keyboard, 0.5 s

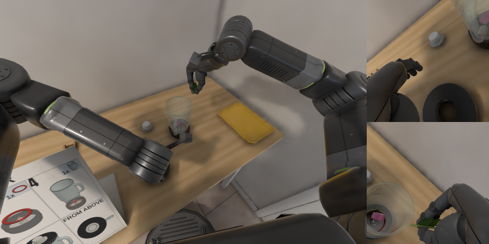R 44 313 430, 1 100 1, -61 0 80, 0, tips 16 36 123, 24 46 124, 6 55 123, -10 43 56, -22 42 51. L -112 460 220, 0 100 0, 57 0 -82, 96, tips 15 28 113, 21 -122 114, 4 -122 115, -13 -122 111, -28 -117 92. Base. Head -10 49. Camera 541, 0 76 65, 100 0 0

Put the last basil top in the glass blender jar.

R> a53 f4 s17 e2 j1 L> a1 x1
